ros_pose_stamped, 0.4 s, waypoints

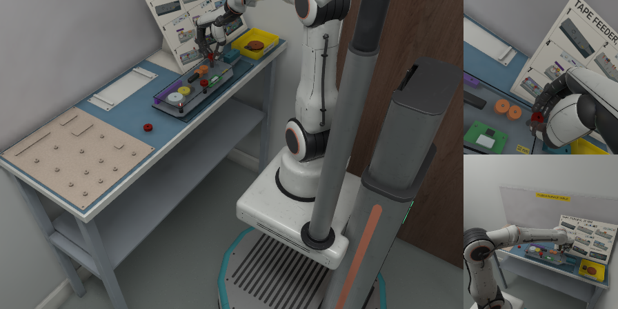R 562 -234 74, 0 0 -100, 100 -10 0, 15, tips 22 50 175, 34 86 177, 9 87 177, -14 61 80, -31 59 72. Base. Camera -232 810 872, 40 -59 -70, -83 -56 0
pose: {position: {x: 0.5619, y: -0.2337, z: 0.0742}, orientation: {x: 0.740, y: 0.673, z: 0.001, w: 0.001}}
gripper: {position: 0.0152}
thumb: {thumb_x: 0.0218, thumb_y: 0.0498, thumb_z: 0.1752}
index: {index_x: 0.0339, index_y: 0.0859, index_z: 0.1775}
middle: {middle_x: 0.0086, middle_y: 0.0868, middle_z: 0.1773}
ring: {ring_x: -0.0142, ring_y: 0.0611, ring_z: 0.0796}
little: {little_x: -0.0311, little_y: 0.0592, little_z: 0.0721}
base: {forward: 0.0000, left: 0.0000, turn_left: 0.000}

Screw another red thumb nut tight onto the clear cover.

pose: {position: {x: 0.5613, y: -0.2334, z: 0.0695}, orientation: {x: 0.789, y: 0.614, z: -0.003, w: 0.000}}
gripper: {position: 0.0006}
thumb: {thumb_x: 0.0239, thumb_y: 0.0738, thumb_z: 0.1663}
index: {index_x: 0.0316, index_y: 0.0736, index_z: 0.1734}
middle: {middle_x: 0.0078, middle_y: 0.0750, middle_z: 0.1721}
ring: {ring_x: -0.0144, ring_y: 0.0615, ring_z: 0.0793}
little: {little_x: -0.0305, little_y: 0.0592, little_z: 0.0721}
base: {forward: 0.0001, left: 0.0000, turn_left: 0.000}
